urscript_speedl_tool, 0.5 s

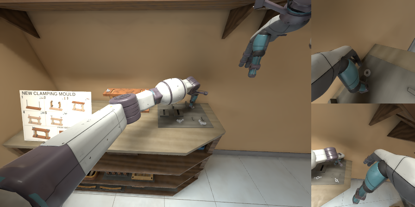R 374 124 428, 0 100 0, 42 0 91, 119, tips 21 -14 152, 30 130 154, 6 130 155. L 307 509 707, 0 100 0, -49 0 -87, 23, tips 24 -28 134, 25 -88 136, 9 -54 92. Camera 547, 0 58 82, 100 0 0

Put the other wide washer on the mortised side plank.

speedl(in_tool([0.000, 0.000, 0.000, 0.00, 0.00, 0.00]), a=5) # right
rq_move(0) # right
set_thumb([0.000, 0.000, 0.000]) # right
set_index([0.000, 0.000, 0.000]) # right
set_middle([0.000, 0.000, 0.000]) # right
speedl(in_tool([0.008, -0.003, 0.055, 0.00, 0.00, 0.00]), a=5) # left
rq_move(206) # left
set_thumb([0.000, 0.000, 0.000]) # left
set_index([0.000, 0.000, 0.000]) # left
set_middle([0.000, 0.000, 0.000]) # left
